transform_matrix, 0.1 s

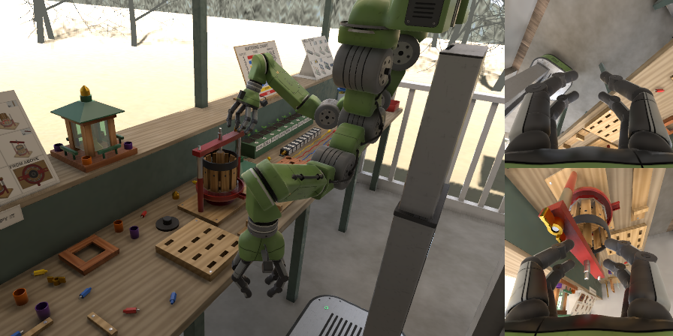R 567 16 312, 13 39 -91, -95 32 0, 44, tips 18 -29 146, 18 31 147, -18 31 147, -18 -32 146. L 112 580 213, 0 -1 -100, 78 62 0, 32, tips 18 24 146, 18 -24 146, -18 -24 146, -18 24 146. Base. Camera -174 1090 785, 47 -76 -44, -84 -55 5
right matrix: -0.293 -0.946 0.135 0.567 -0.860 0.323 0.395 0.016 -0.417 0.000 -0.909 0.312; gripper: 0.044; thumb: 0.018 -0.029 0.146; index: 0.018 0.031 0.147; middle: -0.018 0.031 0.147; ring: -0.018 -0.032 0.146
left matrix: -0.621 0.784 -0.001 0.112 0.784 0.621 -0.005 0.580 -0.004 -0.004 -1.000 0.213; gripper: 0.032; thumb: 0.018 0.024 0.146; index: 0.018 -0.024 0.146; middle: -0.018 -0.024 0.146; ring: -0.018 0.024 0.146
base: 0.000 0.000 0.000

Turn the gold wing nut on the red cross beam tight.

right matrix: -0.293 -0.947 0.135 0.568 -0.860 0.322 0.395 0.017 -0.418 -0.001 -0.909 0.318; gripper: 0.030; thumb: 0.018 -0.021 0.146; index: 0.018 0.022 0.147; middle: -0.018 0.023 0.147; ring: -0.018 -0.024 0.146
left matrix: -0.621 0.784 -0.001 0.112 0.784 0.621 -0.006 0.580 -0.004 -0.004 -1.000 0.213; index: 0.018 -0.024 0.147; middle: -0.018 -0.023 0.146; ring: -0.018 0.023 0.146
